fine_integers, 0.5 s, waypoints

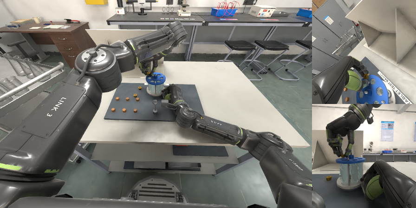R 547 -18 876, 62 54 -57, 78 -32 54, 0, tips 21 44 81, 17 50 125, 6 43 74, -10 41 66, -22 39 60. L 595 63 964, 2 8 -100, -26 -96 -8, 11, tips 15 -32 125, 24 -59 125, 6 -58 125, -10 -41 66, -22 -39 59. Base. Head 2 48. Camera 94 5 1275, 67 3 -74, 4 -100 0
54701,-1804,87580,-20926,-18332,-14563,0,2128,4426,8055,1676,5040,12520,609,4331,7399,-991,4058,6577,-2228,3859,5999,59493,6345,96422,-30318,3982,-172,1142,1475,-3228,12451,2370,-5938,12549,644,-5802,12537,-989,-4050,6568,-2157,-3906,5940,0,0,0,410,8383

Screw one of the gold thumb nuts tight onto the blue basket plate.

54832,-1799,86965,-20971,-18309,-14389,27,2122,4461,8050,1604,5166,12431,608,4331,7390,-1000,3980,6629,-2222,3866,6064,59851,6202,96245,-28553,10973,-414,0,1666,-5020,11860,2227,-5221,12238,544,-5081,12133,-984,-4048,6068,-1993,-3909,5423,22,-10,3,404,8381
